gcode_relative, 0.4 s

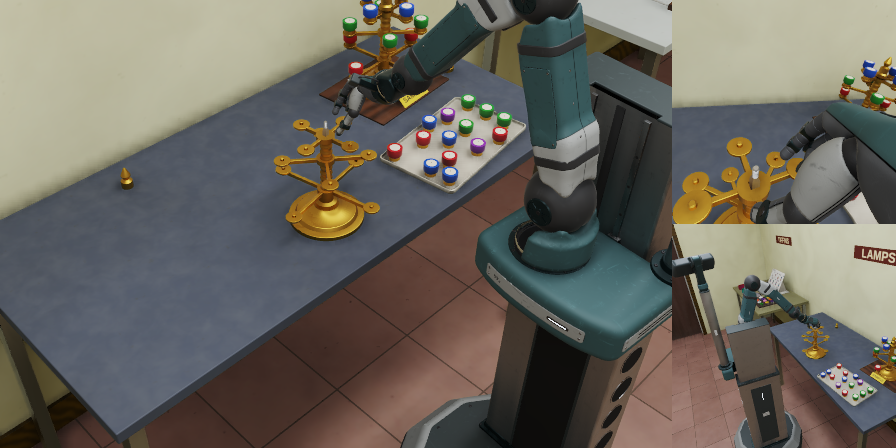R 106 -511 259, 43 -30 -85, -54 -84 2, 34, tips 15 13 125, 15 80 125, 6 43 74. Base. Camera 1022 602 1240, -48 -58 -66, -77 63 0

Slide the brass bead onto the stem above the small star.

G91 G1 X-3.1 Y17.8 Z30.9 A0.8 B1.9 C1.5 S34.4
